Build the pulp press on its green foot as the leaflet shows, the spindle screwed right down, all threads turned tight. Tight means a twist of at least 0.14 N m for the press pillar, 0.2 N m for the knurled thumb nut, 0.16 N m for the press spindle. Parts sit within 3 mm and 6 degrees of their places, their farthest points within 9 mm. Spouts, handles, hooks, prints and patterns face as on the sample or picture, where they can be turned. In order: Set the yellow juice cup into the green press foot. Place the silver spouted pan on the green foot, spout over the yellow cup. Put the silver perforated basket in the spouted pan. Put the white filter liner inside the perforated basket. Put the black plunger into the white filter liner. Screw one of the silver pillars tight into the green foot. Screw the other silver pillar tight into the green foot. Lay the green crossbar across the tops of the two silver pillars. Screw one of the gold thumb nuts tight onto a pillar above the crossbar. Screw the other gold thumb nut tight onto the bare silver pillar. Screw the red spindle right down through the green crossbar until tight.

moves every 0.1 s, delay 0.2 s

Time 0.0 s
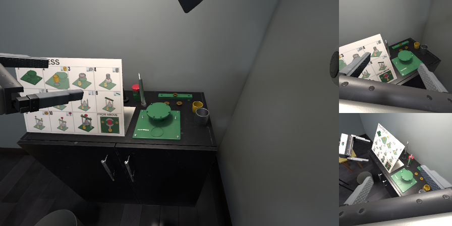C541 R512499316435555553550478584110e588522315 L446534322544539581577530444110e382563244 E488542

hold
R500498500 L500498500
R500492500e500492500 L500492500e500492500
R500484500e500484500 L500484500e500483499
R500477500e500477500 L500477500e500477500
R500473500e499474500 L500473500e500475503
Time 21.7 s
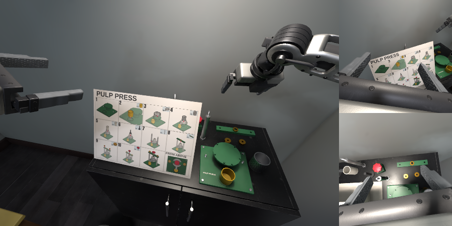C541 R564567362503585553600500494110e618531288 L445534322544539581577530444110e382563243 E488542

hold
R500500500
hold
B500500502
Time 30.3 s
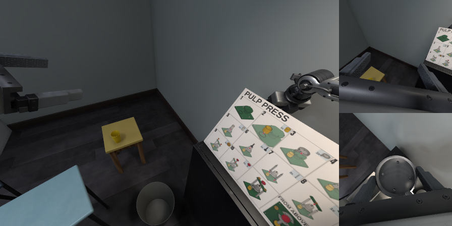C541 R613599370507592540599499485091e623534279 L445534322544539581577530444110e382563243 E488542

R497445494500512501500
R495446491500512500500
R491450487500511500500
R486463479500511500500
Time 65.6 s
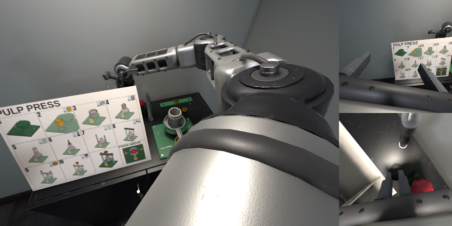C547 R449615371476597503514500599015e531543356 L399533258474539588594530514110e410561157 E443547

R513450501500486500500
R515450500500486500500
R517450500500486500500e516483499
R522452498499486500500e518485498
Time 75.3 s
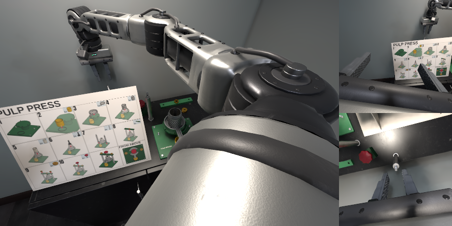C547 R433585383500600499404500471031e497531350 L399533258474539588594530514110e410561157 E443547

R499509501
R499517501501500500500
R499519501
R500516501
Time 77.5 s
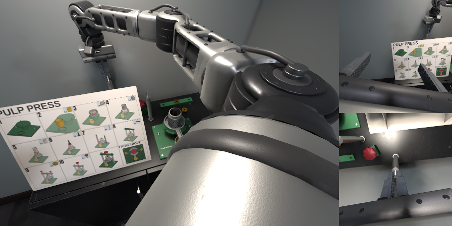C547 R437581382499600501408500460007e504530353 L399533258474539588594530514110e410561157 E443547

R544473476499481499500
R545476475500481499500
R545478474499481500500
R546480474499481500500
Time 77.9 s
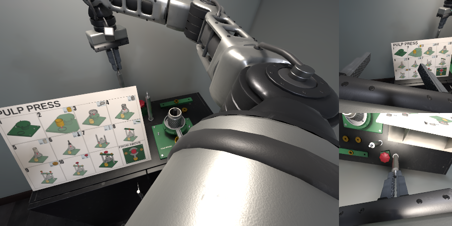C547 R456566372500600501424500434007e523525357 L399533258474539588594530514110e410561157 E443547

R546484474499481500500
R543500473500481499500
R538519472500481499500
R528533475499482499500
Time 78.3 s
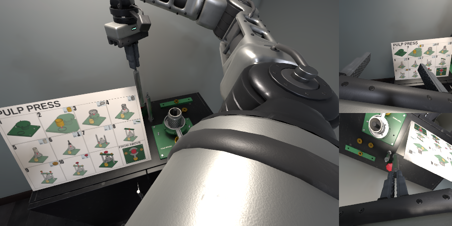C547 R475559361499600500446500416007e542525356 L399533258474539588594530514110e410561157 E443547

R520538479499485500500
R514537483499491500500
R512533486
R508528491500499500500
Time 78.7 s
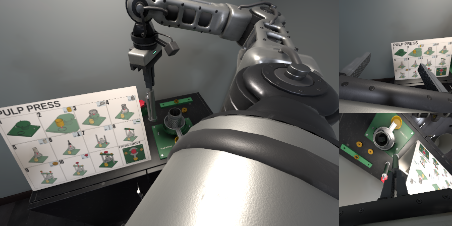C547 R486573351499600500467500406007e557528352 L399533258474539588594530514110e410561157 E443547

R505523495
R502517498
R500512499
hold
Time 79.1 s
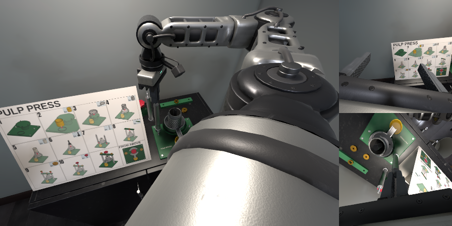C547 R489583348499600500469500405007e562530350 L399533258474539588594530514110e410561157 E443547

R500501500
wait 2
R499500500
R499501500
R499502500500500499500
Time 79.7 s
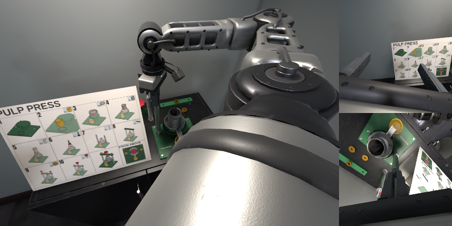C547 R489586347499600500469500405007e562530350 L399533258474539588594530514110e410561157 E443547

R499503499
R499504499
R500504500
R500504500
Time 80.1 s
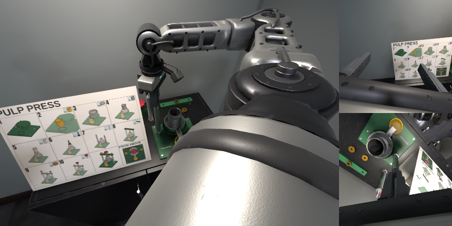C547 R489587347500600500469500405007e561530351 L399533258474539588594530514110e410561157 E443547

R500504500
R500504500
R500504500
R500503500
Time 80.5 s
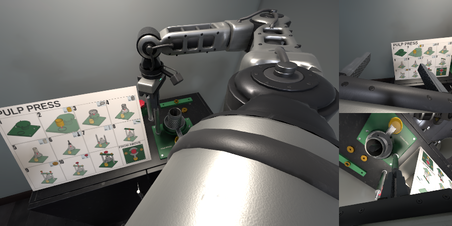C547 R489589347500600500469500405007e561531351 L399533258474539588594530514110e410561157 E443547

hold
hold
R501501500500522500500
R501501500500545500500
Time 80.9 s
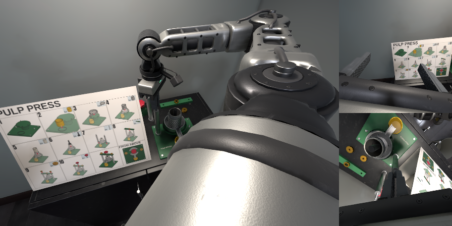C547 R489591347500600500469500405007e560531351 L399533258474539588594530514110e410561157 E443547

R500501500500554500500
R500500500500554500500
R500500500500554500500
R500500500500555500500
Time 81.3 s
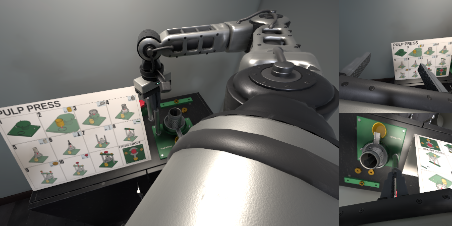C547 R489591347500600500426500433007e561531351 L399533258474539588594530514110e410561157 E443547

R500500500500555500500
R500500500500555500500
R500500500500554500500
R500500500500554500500
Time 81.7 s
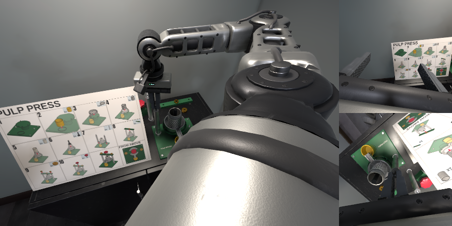C547 R489591347500600500400500507007e561531351 L399533258474539588594530514110e410561157 E443547

R499500500500555500500
R499500500500555500500
R499500500500555500500
R499500500500554500500e500496500 Le500501500
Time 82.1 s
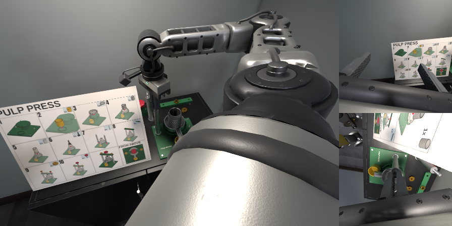C547 R489591347500600500444500583007e561531351 L399533258474539588594530514110e410561157 E443547

R499500500500554500500
R499500501500555500500
R499500501500555500500
R499500501500555500500
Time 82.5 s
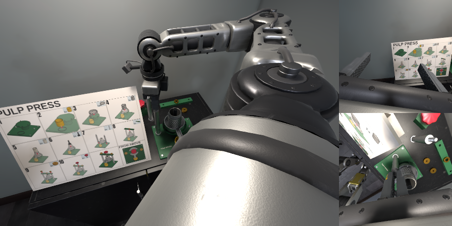C547 R489591347500600500520500598007e561530351 L399533258474539588594530514110e410561158 E443547

R499500501500555500500
R499500501500555500500
R499500501500554500500
R499500501500554500500
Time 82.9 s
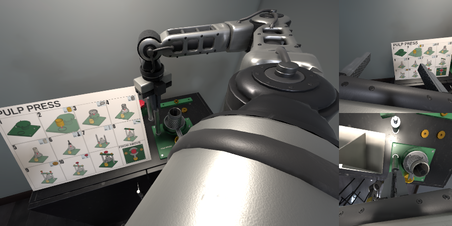C547 R489591347500600500584500554007e561531351 L399533258474539588594530514110e410561158 E443547

R499500501500555500500
R500500501500555500500
R500500501500555500500
R500500501500555500500
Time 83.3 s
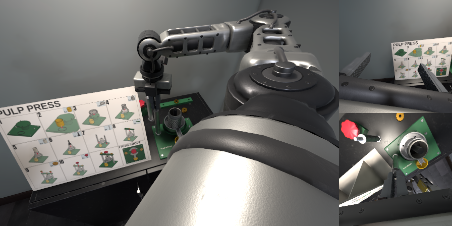C547 R489591347500600500597500477007e561531351 L399533258474539588594530514110e410561158 E443547

R500500501500555500500
R500500501500551500500
R500500501500532500500
R500500501500512500500
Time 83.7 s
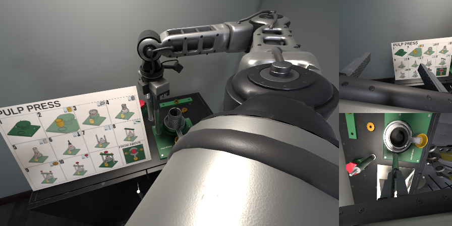C547 R489591347500600500551500414007e561531351 L399533258474539588594530514110e410561158 E443547

hold
hold
R500500501500500500511
hold
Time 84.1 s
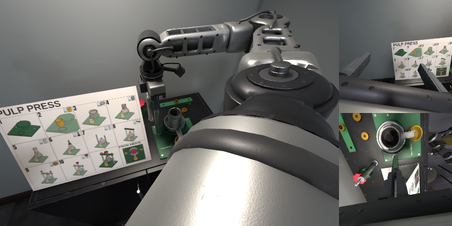C547 R489591347500600500533500406007e561531351 L399533258474539588594530514110e410561158 E443547

R500500500500496500500
R500500499500477500500
R501500499500456500500
R501500500500446500500
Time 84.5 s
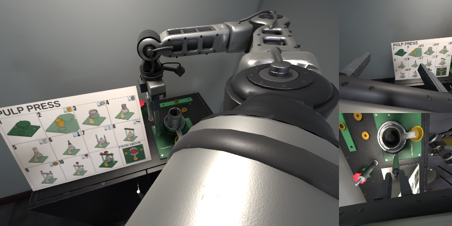C547 R489591347500600500539500408018e561531351 L399533258474539588594530514110e410561158 E443547

R500500500500445500500
R500500500500445500500
R500500500500444500500
R500500500501444500500
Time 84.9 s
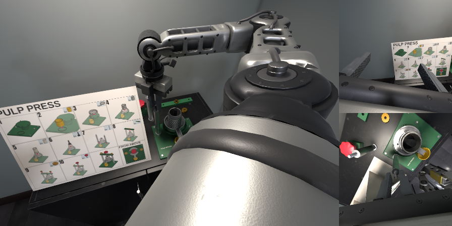C547 R489591347500600500592500461018e561531351 L399533258474539588594530514110e410561158 E443547

R500500500501445500500
R500500500500445500500
R500500500500444500500
R500500500500444500500
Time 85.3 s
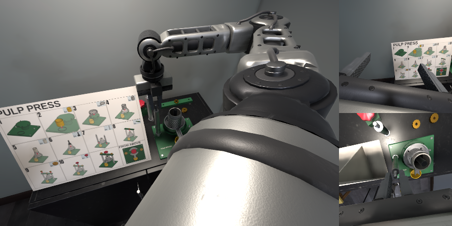C547 R489591347500600500591500540018e561531351 L399533258474539588594530514110e410561158 E443547

R500500500500445500500
R500500500500445500500
R500500500500444500500
R500500500500444500500
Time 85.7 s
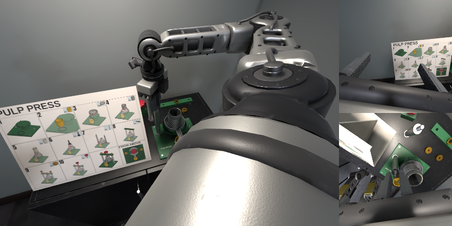C547 R489591347500600500533500594018e561532351 L399533258474539588594530514110e410561158 E443547

R500500500500445500500
R500500500500445500500
R500500500500444500500
R500500500500444500500
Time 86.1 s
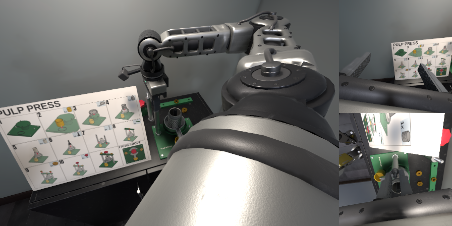C547 R489591347500600500454500589018e561532351 L399533258474539588594530514110e410561158 E443547

R500500500501445500500
R500500500501445500500
R500500500500448500500
R500500500500467500500
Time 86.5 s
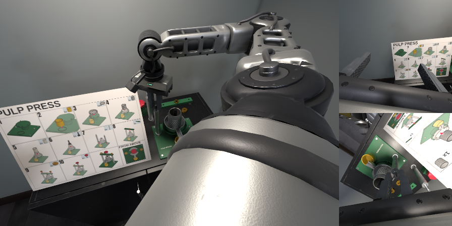C547 R489591347500600500407500537018e561532351 L399533258474539588594530514110e410561158 E443547

R500500500500488500500
hold
R500500500500500499482
hold
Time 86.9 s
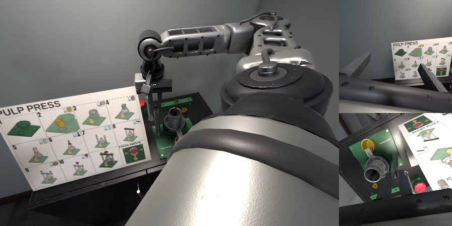C547 R489591347500600500401500487018e561532351 L399533258474539588594530514110e410561158 E443547

hold
hold
R500500501500504500500
R500500501500523500500e500496500 Le500501500
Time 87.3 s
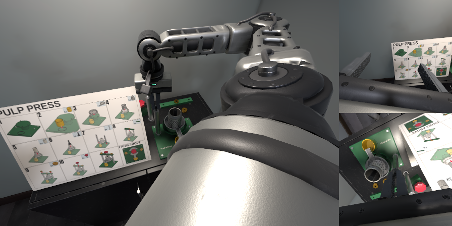C547 R489591347500600500401500487007e561532351 L399533258474539588594530514110e410561158 E443547

R500500500500543500500
R500500500500553501500
R500500500500555501500
R499500500500556500500
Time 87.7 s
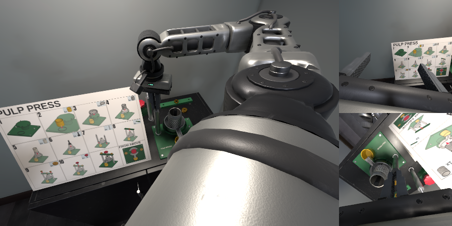C547 R489591347500600500404500529007e561531351 L399533258474539588594530514110e410561158 E443547

R499500500500556500500
R500500501500556501500
R500500501500555501500
R499500500500555500500
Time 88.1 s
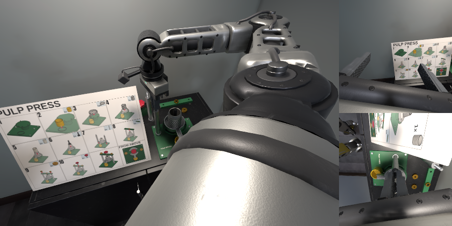C547 R489591347500600500447500585007e560531351 L399533258474539588594530514110e410561158 E443547

R499500500500556500500
R500500501500556501500
R500500501500556501500
R499500501500555500500
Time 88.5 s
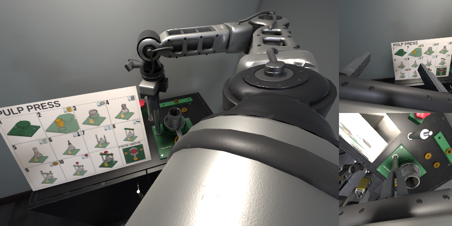C547 R489591347500600500535500594007e560532351 L399533258474539588594530514110e410561158 E443547

R499500501500555500500
R500500501501556500500
R500500501501556500500
R500500501500556500500
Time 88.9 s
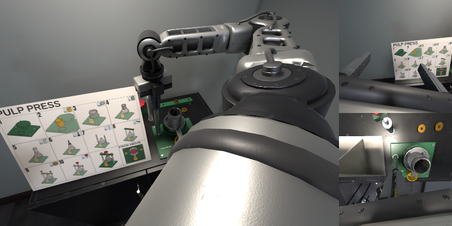C547 R489591347500600500588500548007e560532351 L399533258474539588594530514110e410561158 E443547

R500500501501556500500
R500500501501555500500
R500500501500555500500
R500500501500556500500
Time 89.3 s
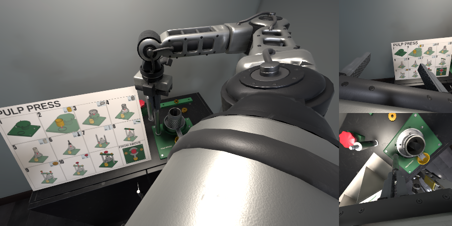C547 R489591347500600500595500468007e561532351 L399533258474539588594530514110e410561158 E443547

R500500501500552500500
R500500501500533500500
hold
hold
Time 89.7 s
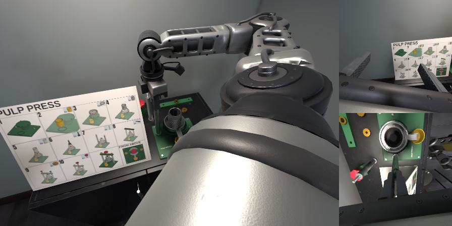C547 R489591347500600500538500408007e561532351 L399533258474539588594530514110e410561158 E443547

hold
R500500501501500500511
hold
hold
